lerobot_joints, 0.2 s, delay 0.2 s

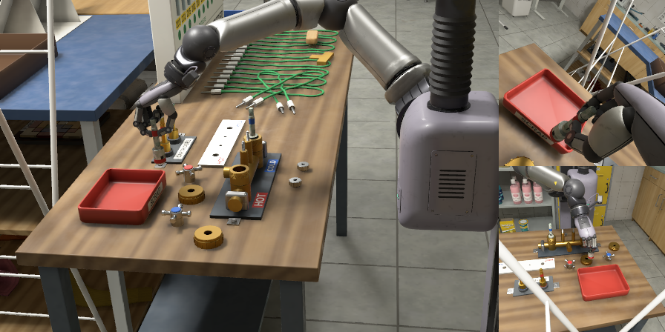R joints 135 35 50 90 -73 -48 51, 589 -86 933, -1 21 -98, 100 1 -1, 1, tips 16 29 91, 15 48 93, 5 38 53, -8 36 47. Torso joints 595. Base. Camera 168 1147 1495, 17 -88 -44, -99 -16 -6
{"j1.pos": 135.4, "j2.pos": 35.0, "j3.pos": 50.2, "j4.pos": 89.6, "j5.pos": -72.8, "j6.pos": -48.3, "j7.pos": 50.9, "grip.pos": 2, "thumb_x.pos": 15.9, "thumb_y.pos": 29.0, "thumb_z.pos": 90.9, "index_x.pos": 15.1, "index_y.pos": 48.1, "index_z.pos": 93.0, "middle_x.pos": 5.5, "middle_y.pos": 37.9, "middle_z.pos": 52.6, "ring_x.pos": -8.2, "ring_y.pos": 35.8, "ring_z.pos": 46.7, "t1.pos": 594.7, "forward.pos": 0.0, "left.pos": 0.0, "turn_left.pos": 0.0}

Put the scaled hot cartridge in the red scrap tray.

{"j1.pos": 124.2, "j2.pos": 29.1, "j3.pos": 52.1, "j4.pos": 74.5, "j5.pos": -72.1, "j6.pos": -45.2, "j7.pos": 45.2, "grip.pos": 0, "thumb_x.pos": 19.3, "thumb_y.pos": 54.0, "thumb_z.pos": 70.6, "index_x.pos": 22.4, "index_y.pos": 22.5, "index_z.pos": 69.2, "middle_x.pos": 5.5, "middle_y.pos": 37.9, "middle_z.pos": 52.5, "ring_x.pos": -8.2, "ring_y.pos": 35.8, "ring_z.pos": 46.6, "t1.pos": 594.1, "forward.pos": -0.1, "left.pos": -0.1, "turn_left.pos": 0.0}
